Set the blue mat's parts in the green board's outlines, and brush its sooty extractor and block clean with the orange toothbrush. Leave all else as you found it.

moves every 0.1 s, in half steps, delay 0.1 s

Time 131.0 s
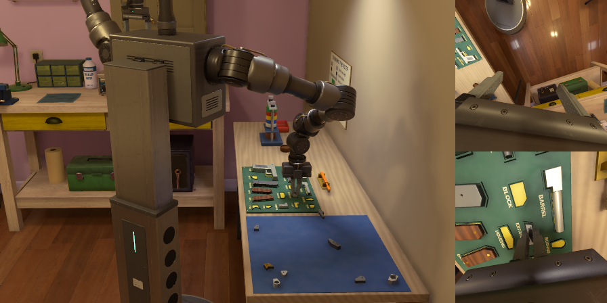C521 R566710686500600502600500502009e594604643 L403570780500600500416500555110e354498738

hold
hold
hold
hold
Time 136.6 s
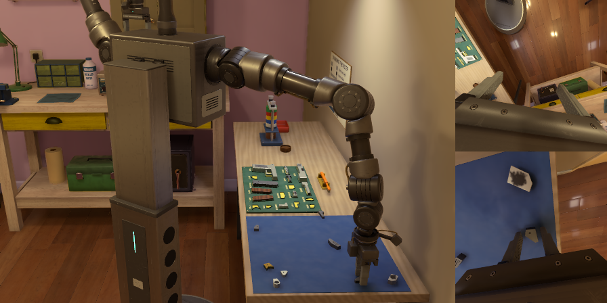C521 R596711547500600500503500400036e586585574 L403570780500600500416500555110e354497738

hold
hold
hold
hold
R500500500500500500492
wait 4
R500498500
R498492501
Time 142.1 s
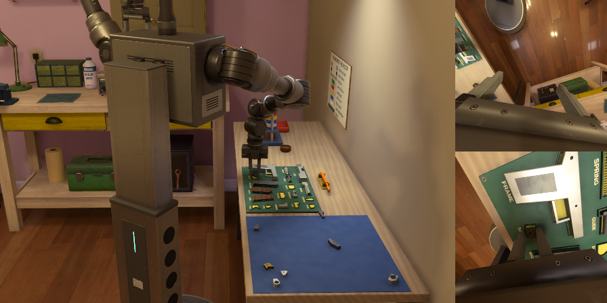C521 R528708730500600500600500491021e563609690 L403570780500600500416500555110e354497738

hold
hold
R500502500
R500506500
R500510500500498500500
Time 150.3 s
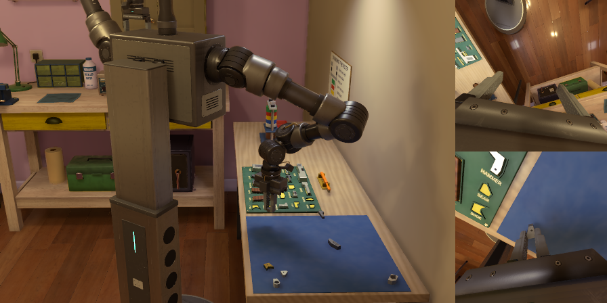C521 R538698631500600500567500426016e593605602 L403570780500600500416500555110e354497738

R544498536500572500500
R544498536500572500500
R546500534500572500500
R546500534499570498500
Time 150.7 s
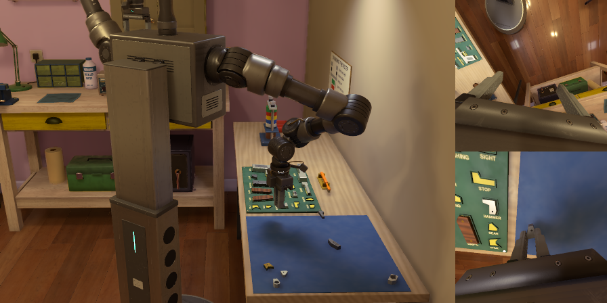C521 R548697638500600500520500402016e595601604 L403570780500600500416500555110e354497737

R546500534499570498500
R544500534500572500500
R544500534500572500500
R544500534500572500500
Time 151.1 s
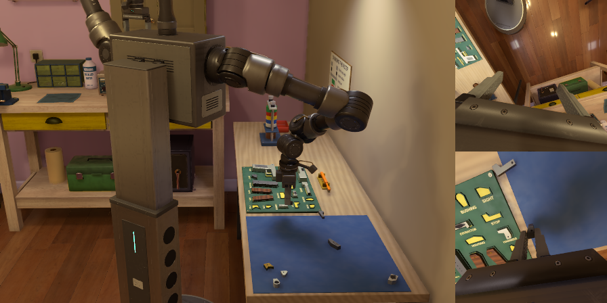C521 R555697644500600500480500402016e596599606 L403570780500600500416500555110e354497738

R546500534500570500500
R546500534502570499500e505488513
R546502534500570500500
R544504536500572500500
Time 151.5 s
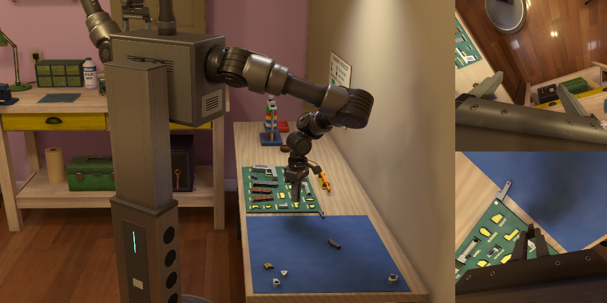C521 R565698651500600500434500425016e597598608 L403570780500600500416500555110e354497738

R544506534500572500500
R544508534499570498500
R543512532499568498500
R543518532500566500500
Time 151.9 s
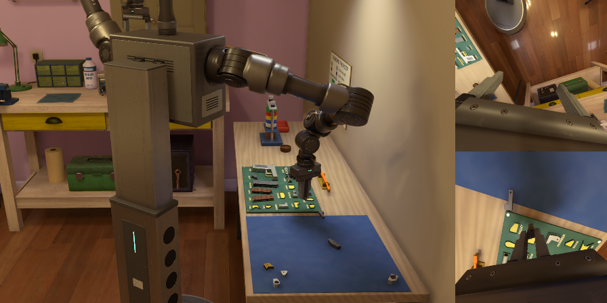C521 R573699658500600500407500463016e597598611 L403570780500600500416500555110e354497737

R537524528502560499500
R530530522502550499500
R521534515500532500500
R512534508500518500500
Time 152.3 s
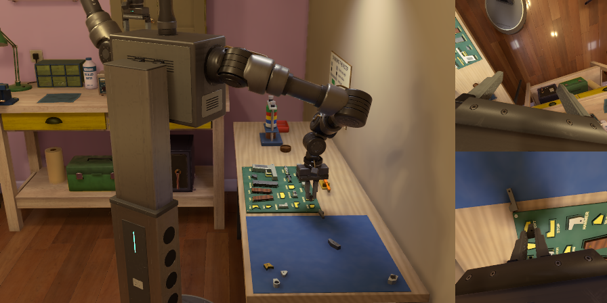C521 R579704662500600500400500494016e596602614 L403570780500600500416500555110e354497737

R503524503
hold
hold
R499500498
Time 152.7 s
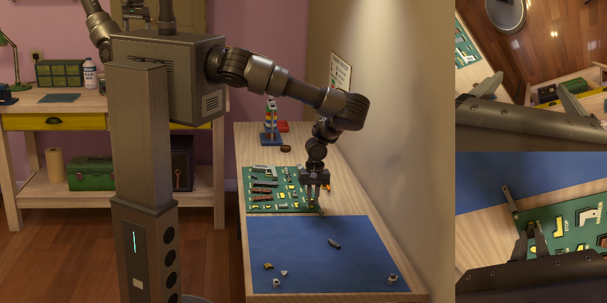C521 R580708663500600500400500499016e596603615 L403570780500600500416500555110e354497737

hold
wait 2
R498502501
R498506501
R498510501
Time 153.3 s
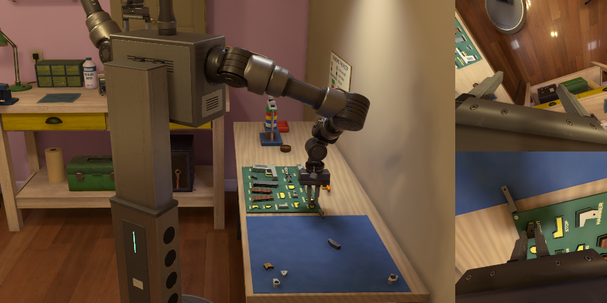C521 R579708663500600500400500499016e596604615 L403570780500600500416500555110e354497738

R500510500
R500508500
R500506500
hold
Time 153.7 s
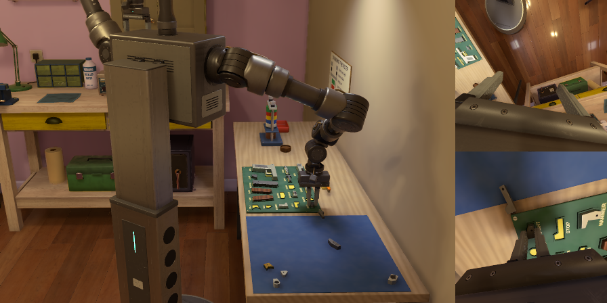C521 R579710663500600500400500499016e595605615 L403570780500600500416500555110e354497737

hold
R500502500500500500515
hold
hold
hold
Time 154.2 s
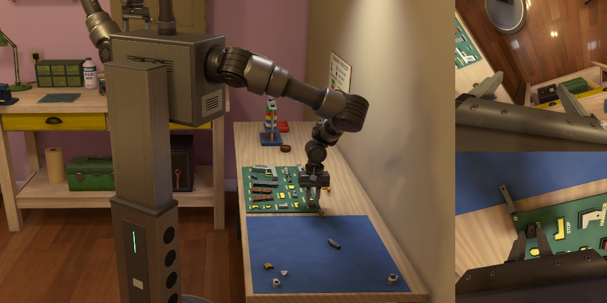C521 R579710663500600500400500499031e595605615 L403570780500600500416500555110e354497738

R500498500
hold
R500494500
R500486500e505486502
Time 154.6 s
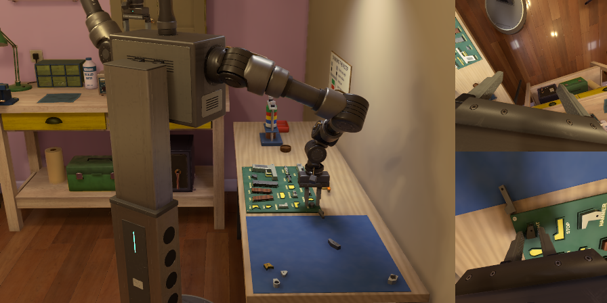C521 R579710663500600500400500499031e595605615 L403570780500600500416500555110e354497737

R501468497
R503450492500498500500
R508442482500496500500
R513448469500490500500
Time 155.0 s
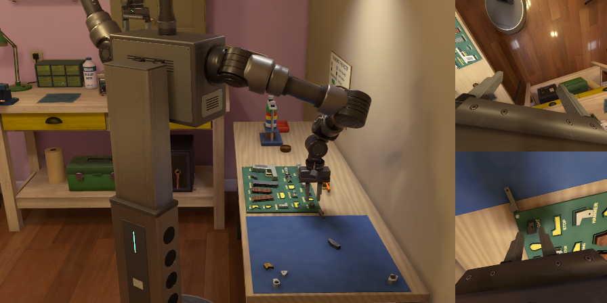C521 R580702662500600500400500498031e597599613 L403570780500600500416500555110e354497738

R519466456500486500500
R523490444500482500500
R525512443498484501500
R518532454498488501500
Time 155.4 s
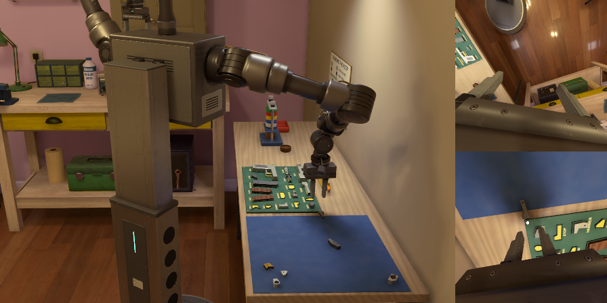C521 R584699652500600500401500488031e597594603 L403570780500600500416500555110e354497738

R511540474500492500500
R506538487
R503526497
R500516500
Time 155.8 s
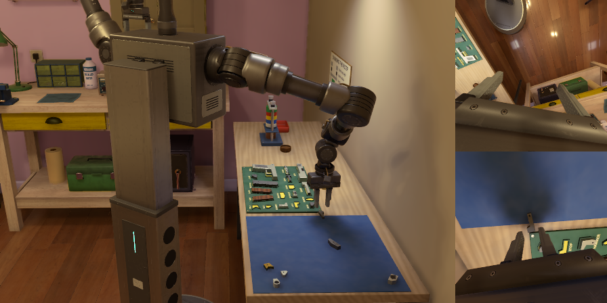C521 R586705649500600500401500484031e596596602 L403570780500600500416500555110e354497738

hold
hold
hold
R500506500
R501514502
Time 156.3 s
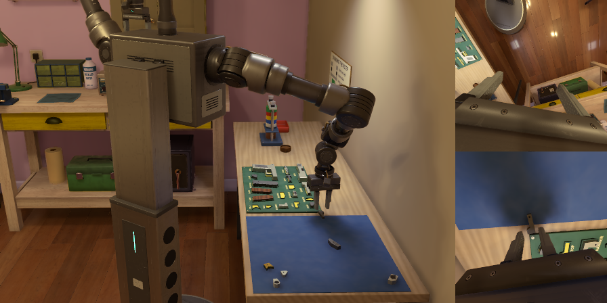C521 R586707649500600500401500484031e596597603 L403570780500600500416500555110e354497738

R501522502
R501524502
R500520500500498500500
R500512500
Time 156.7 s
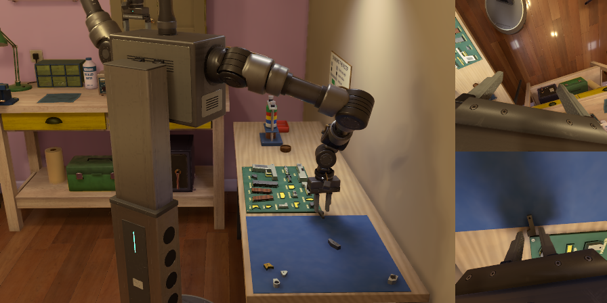C521 R586711649500600500401500484031e595599604 L403570780500600500416500555110e354497738

R500506500
hold
hold
hold
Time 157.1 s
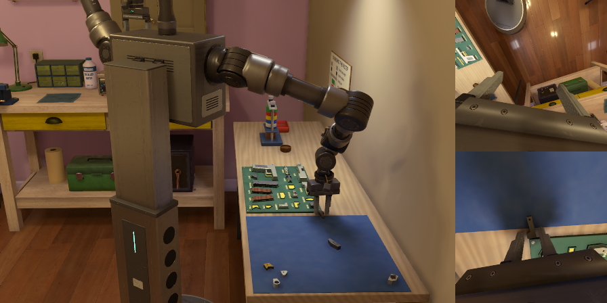C521 R586712649500600500401500483031e595600604 L403570780500600500416500555110e354497738

R500498500500500500479
hold
hold
hold
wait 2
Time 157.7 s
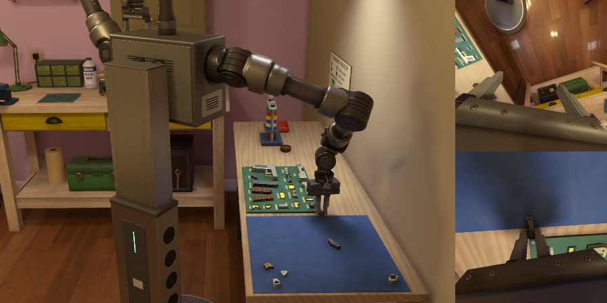C521 R586711649500600500401500483017e595600604 L403570780500600500416500555110e354497738

R500500500500500500493
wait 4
R500498500
R500492500
R500482500
R495464504500502500500
R487442511500504500500
R470434527500506500500
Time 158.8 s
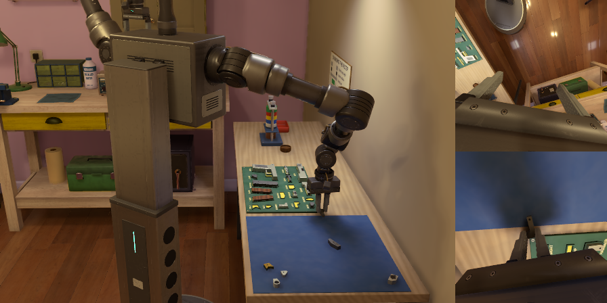C521 R585705650500600500401500484017e596597603 L403570780500600500416500555110e354497738

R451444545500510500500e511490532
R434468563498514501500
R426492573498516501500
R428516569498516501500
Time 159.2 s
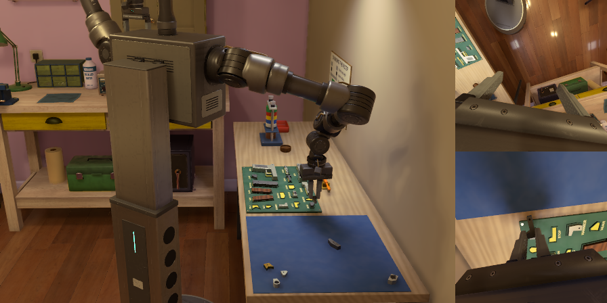C521 R574698660500600500400500493017e597598612 L403570780500600500416500555110e355497737

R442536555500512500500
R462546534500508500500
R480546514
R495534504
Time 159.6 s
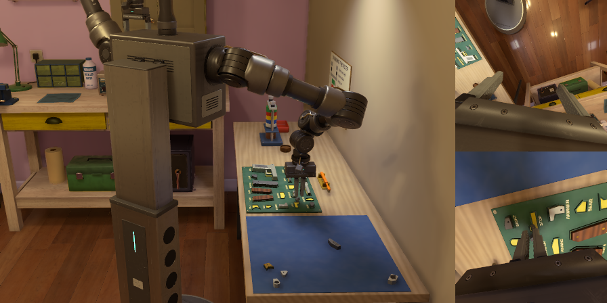C521 R566705668500600499400500498009e595607623 L403570780500600500416500555110e355497737

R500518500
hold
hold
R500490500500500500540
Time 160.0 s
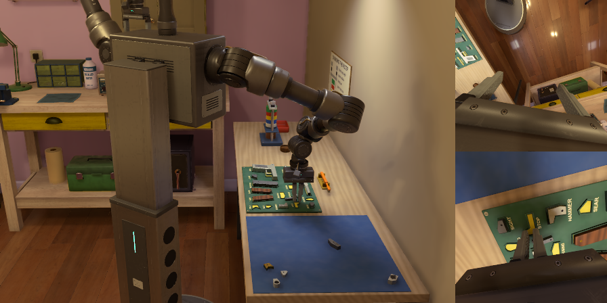C521 R566708668500600499400500498009e594608623 L403570780500600500416500555110e355497737

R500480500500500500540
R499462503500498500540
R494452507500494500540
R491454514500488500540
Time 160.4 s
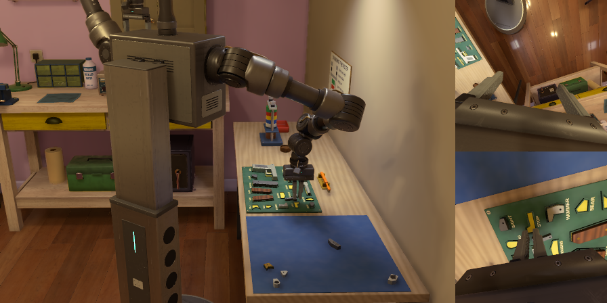C521 R565703668500600499400500498009e595605623 L403570780500600500416500555110e355497737

R485468521500482500540
R482486524500478500540
R481500527500476500532
R483518522500480500500
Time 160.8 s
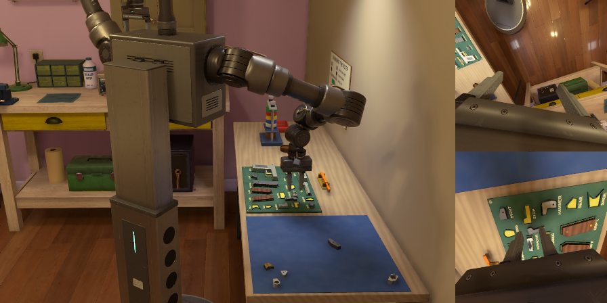C521 R562698672500600500401500486047e596605628 L403570780500600500416500555110e355497737

R487530516500484500500
R492534507
R497530503500496500500
R499520503
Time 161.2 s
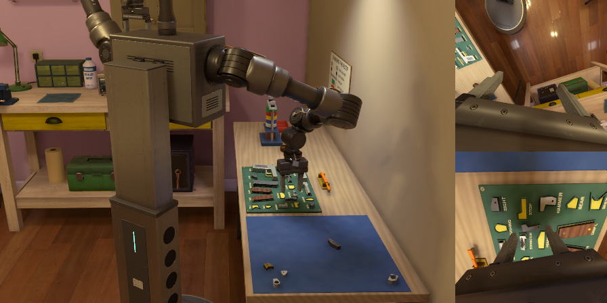C521 R560703675500600500403500477057e594609631 L403570780500600500416500555110e355497737

hold
hold
R500500500
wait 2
R502506499
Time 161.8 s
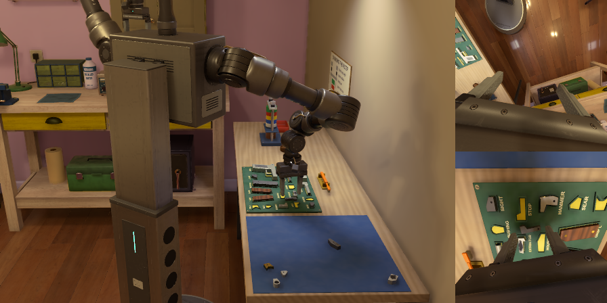C521 R560705675500600500403500477057e593609631 L403570780500600500416500555110e355497737

R503514501
R501522502500502500500
R500526500
R500522500
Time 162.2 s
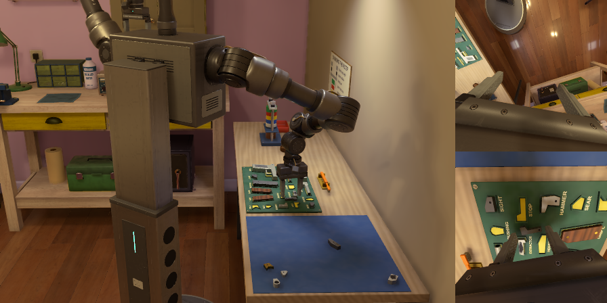C521 R560708675500600500403500477057e593611631 L403570780500600500416500555110e354497737

R500514500
R500504500
hold
hold
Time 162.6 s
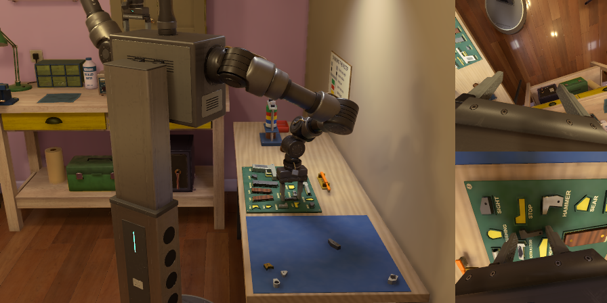C521 R560710675500600500403500478057e592612631 L403570780500600500416500555110e355497737

hold
R500500500503500501478
hold
R500500500500500500500
hold
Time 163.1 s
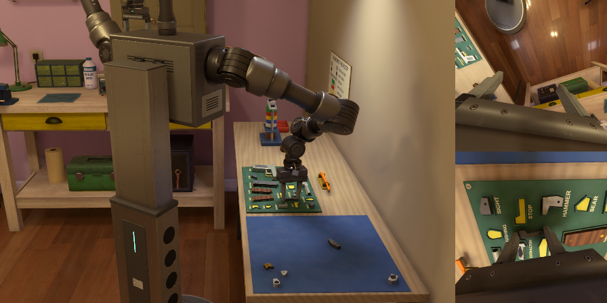C521 R560710675500600501403500477043e592612630 L403570780500600500416500555110e355497737

hold
hold
R500500500500500500492
hold
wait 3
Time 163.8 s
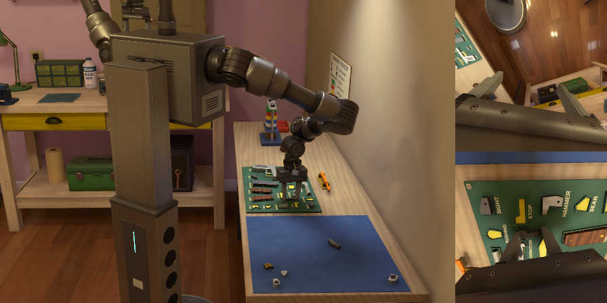C521 R560710675500600500403500477043e592612630 L403570780500600500416500555110e355497737

R500498500
R500492500
R500482500
R501468497500494500500
R502454495500482500500
R503450490500466500500e517464493
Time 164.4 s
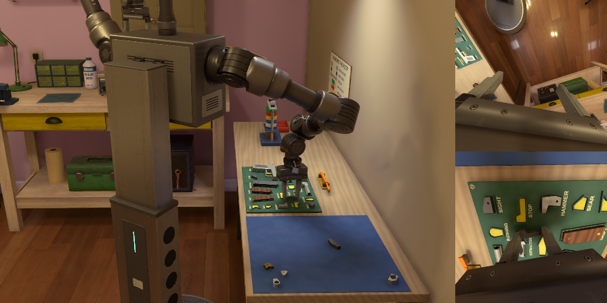C521 R561706675500600500403500475043e594609630 L403570780500600500416500555110e355497737

R506456487500452500500e516464492
R506468483500440500500
R507480480500434500500
R507490480500430500500
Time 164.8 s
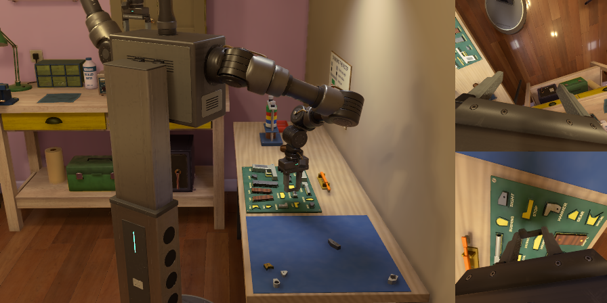C521 R562698672500600500416500445043e596604627 L403570780500600500416500555110e355497738

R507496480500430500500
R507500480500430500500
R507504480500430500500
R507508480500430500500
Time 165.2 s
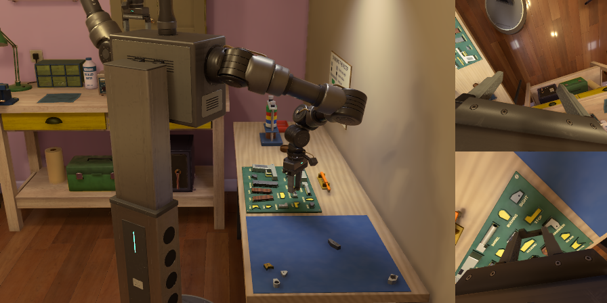C521 R563698669500600501449500414043e597602624 L403570780500600500416500555110e355497737

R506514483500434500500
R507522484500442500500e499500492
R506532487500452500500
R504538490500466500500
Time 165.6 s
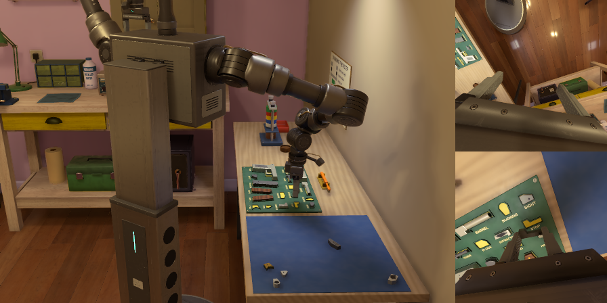C521 R564701665500600500488500401043e597602621 L403570780500600500416500555110e354497737

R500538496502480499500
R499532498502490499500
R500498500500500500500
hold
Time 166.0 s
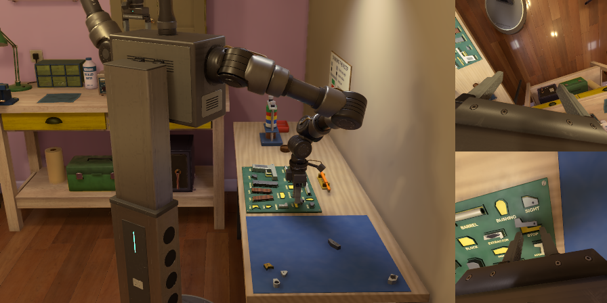C521 R565707664500600501501501400035e596605621 L403570780500600500416500555110e354497738

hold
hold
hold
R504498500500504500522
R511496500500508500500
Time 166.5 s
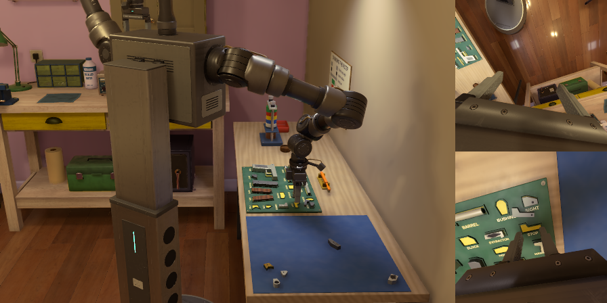C521 R565705665500600500500500400035e596604621 L403570780500600500416500555110e354497738

R523494504500516500500
R530496505500522500500
R535498508499524498500
R533500506499524498500
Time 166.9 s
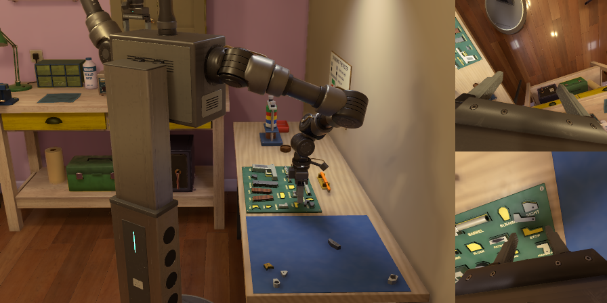C521 R569704665500600500489500401057e596603620 L403570780500600500416500555110e354497738

R527500504500518500500
R520500503500514500500
R512502502
hold
